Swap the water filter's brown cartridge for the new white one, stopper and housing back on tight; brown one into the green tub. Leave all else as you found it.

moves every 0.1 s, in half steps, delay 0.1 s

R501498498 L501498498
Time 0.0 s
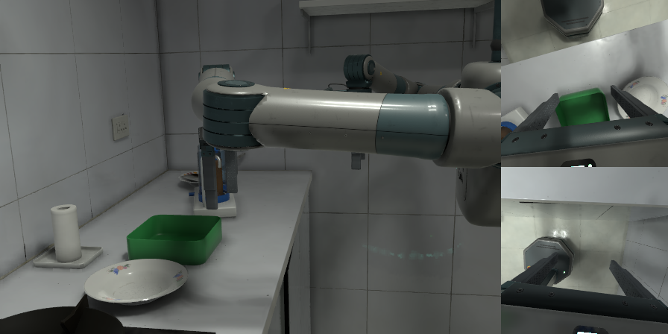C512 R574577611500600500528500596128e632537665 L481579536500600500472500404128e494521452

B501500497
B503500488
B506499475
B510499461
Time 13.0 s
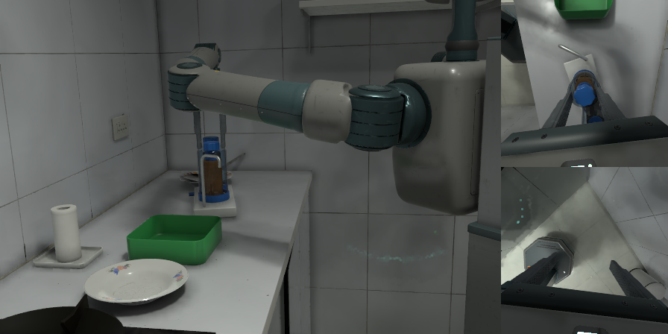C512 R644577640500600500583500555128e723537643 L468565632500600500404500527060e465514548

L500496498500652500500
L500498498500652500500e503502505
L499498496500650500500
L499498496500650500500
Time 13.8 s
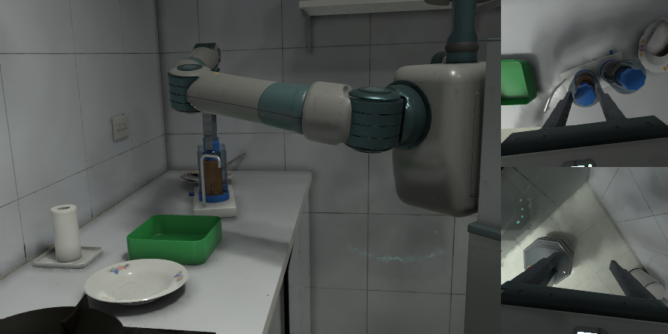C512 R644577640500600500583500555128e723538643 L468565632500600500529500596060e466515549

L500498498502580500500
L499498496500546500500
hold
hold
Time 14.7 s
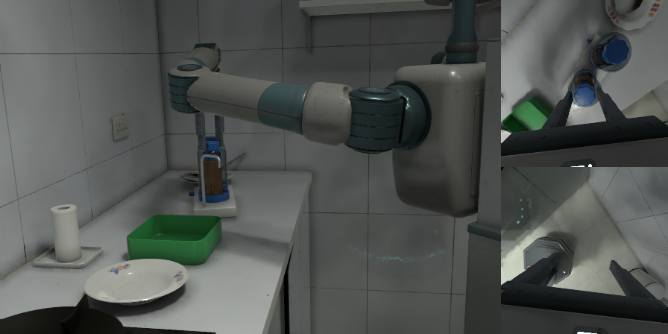C512 R644577640500600500583500555128e723538643 L468565632500600500567500574060e466516549

L499498496500500500460
L499498496500498500490
L499498496500494500490
L499498496500468500490
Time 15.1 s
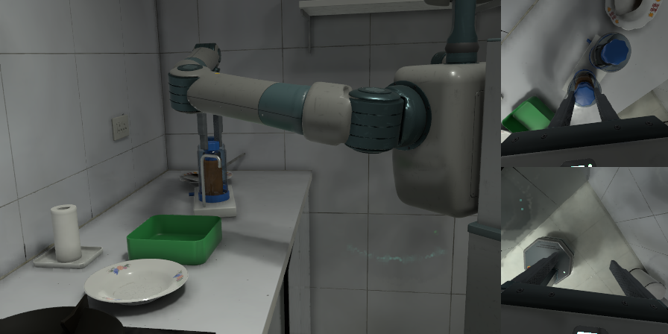C512 R644577640500600500583500555128e723538643 L468565632500600500567500574046e466516549

L499498496500438500500
L499498496500402500500
L499498496500376500500e502494502
L499498496500360500500
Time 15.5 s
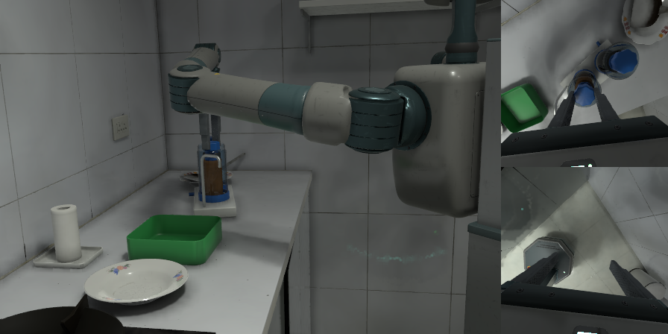C512 R644577640500600500583500555128e723538643 L468565632500600500531500595046e466516549

L499498496500352500500
L499498496500350500500
L499498494500348500500
L499498494500348500500e500498502
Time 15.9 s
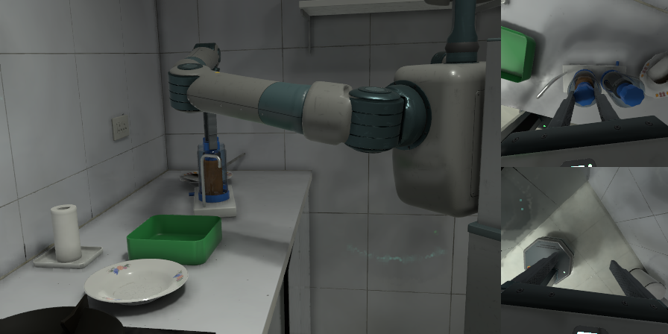C512 R644577640500600500583500555128e723538643 L468565632500600500464500593046e466515549

L499498494500348500500
L499498494500350500500
L499498494500350500500e502492502
L499498494500348500500
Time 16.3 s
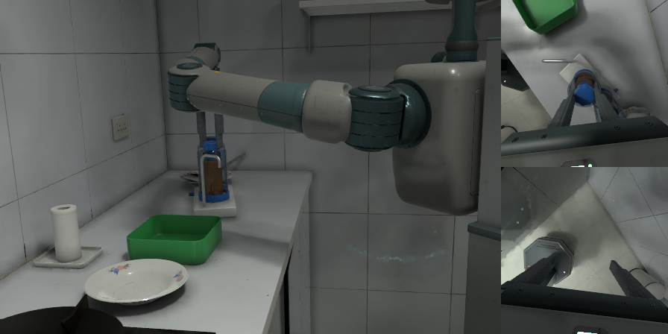C512 R644577640500600500583500555128e724537643 L468565632500600500408500540046e465515549

L499498494498348500500
L499498494498348500500
L499498494498348500500e505492505
L499498494498348500500
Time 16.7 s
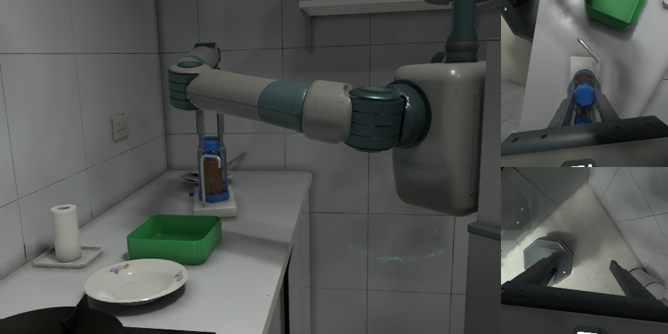C512 R644577640500600500583500555128e724537643 L468565632500600500407500462046e465514548

L499498494500348500500
L499498494500348500500
L499498494500348500500
L499498494500348500500e503494505
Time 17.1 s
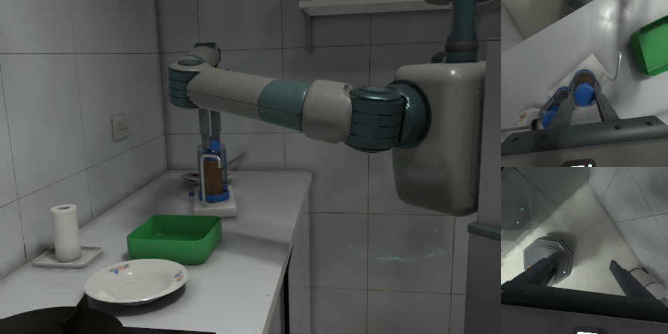C512 R644577640500600500583500555128e723537643 L468565632500600500463500407046e466513548

L499498496500348500500
L499498496500350500500
L499498496500352500500
L499498496500364500500e503496505
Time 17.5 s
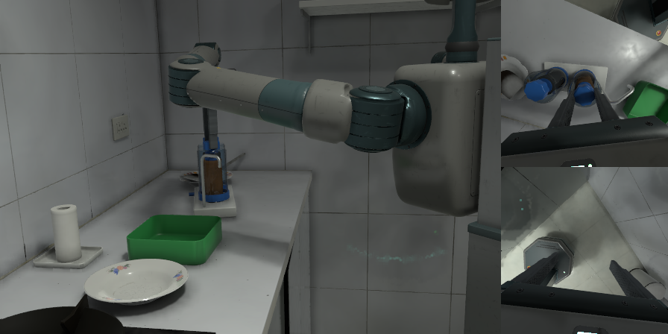C512 R644577640500600500583500555128e723537643 L468564632500600500541500409046e466512548

L499498496500384500514
L499498494500420500500
hold
hold
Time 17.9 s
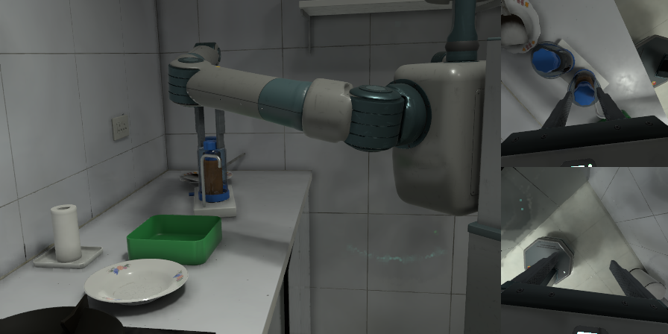C512 R644577640500600500583500555128e724537643 L468564632500600500584500446060e466512548

L502498498500498500500
L502498498500528500500
L502498498500560500500
L500498498500598500500e503502505
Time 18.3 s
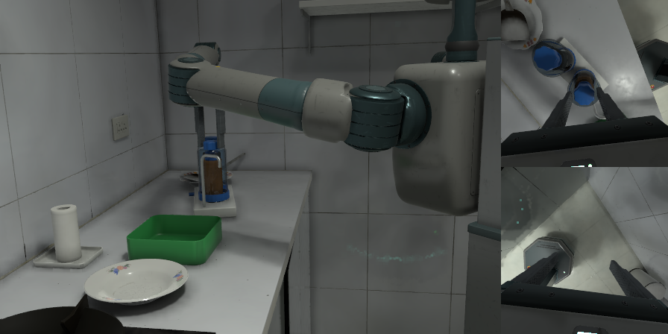C512 R644577640500600500583500555128e724537643 L468564632500600500583500445060e466512548

L500498498500624500500
L500498498500640500500
L499498496500646500500e503502503
L499498496500648498500
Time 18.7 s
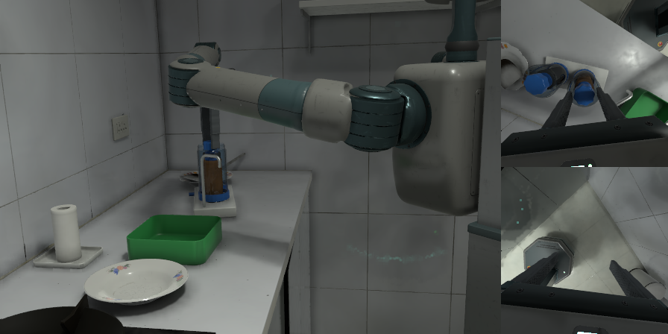C512 R644577640500600500583500555128e724537643 L468564632500600500526500403060e466512548

L499498496500648500500
L500498498500650500500
L502498498500650500500
L500500498500650500500e503502505
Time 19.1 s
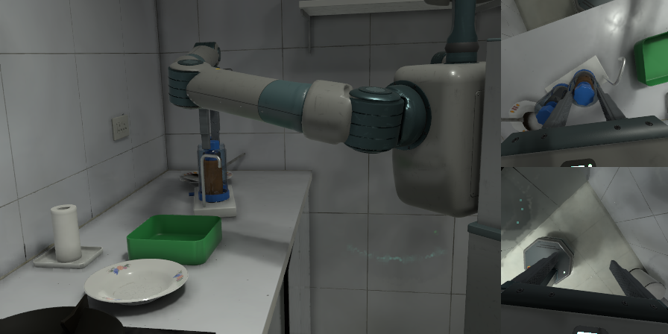C512 R644577640500600500583500555128e723538643 L468564632500600500450500414060e466513548

L500498498500650500500
L499498496500650500500
L499498496500650500500
L501500496500650500500
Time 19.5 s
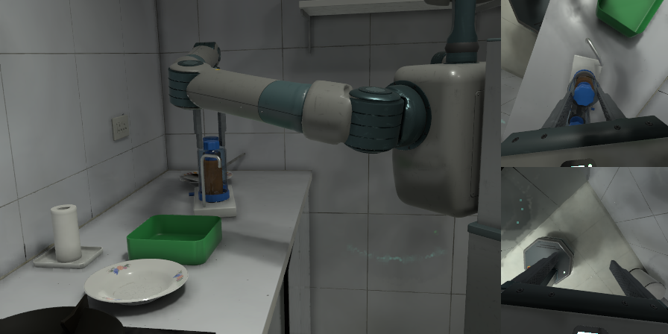C512 R644577640500600500583500555128e723538643 L468564632500600500406500466060e466513548

L499500496500650500500e501504506
L502500498500650500500
L500498498500648500500
L502498498500648500500
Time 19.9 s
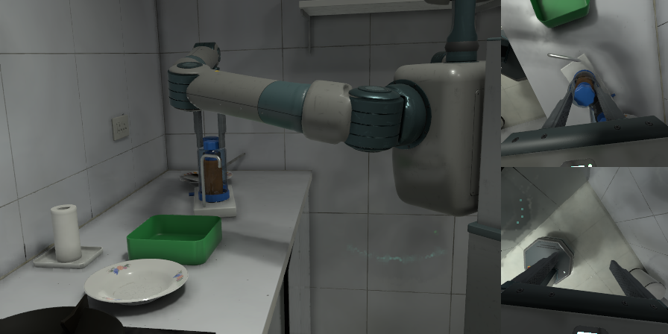C512 R644577640500600500583500555128e723537643 L468564632500600500409500543060e466514549

L500498498500650500500e503504505
L500498498500650500500
L499498496502650500500
L499498496502650500500e500502502
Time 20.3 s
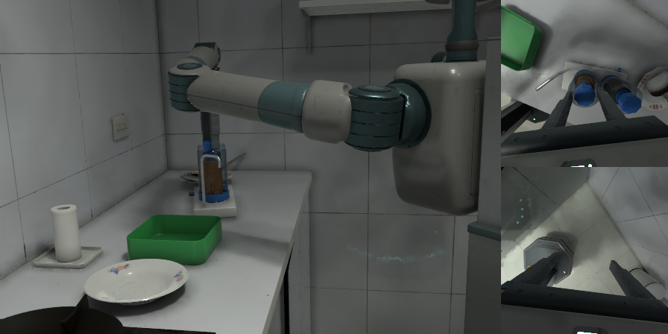C512 R644577640500600500583500555128e724537643 L468564632500600500466500594060e466515549

L499498496502648500500
L500498498500634500500
L500498498500614500500
L502498498500578500500
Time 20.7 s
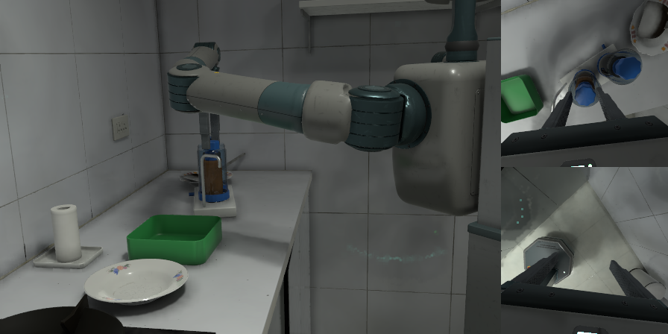C512 R644577640500600500583500555128e724537643 L468564632500600500540500592060e465515549

hold
hold
L499498496
hold
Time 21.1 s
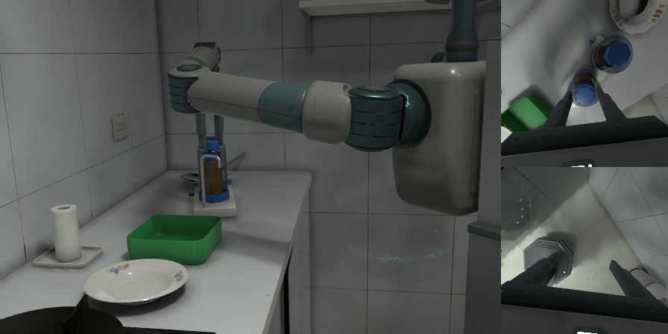C512 R644577640500600500583500555128e724537643 L468564632500600500562500578060e466516549

hold
L500500498500500500460
L500498498500500500460
L502498498500500500460
L499498496500500500490
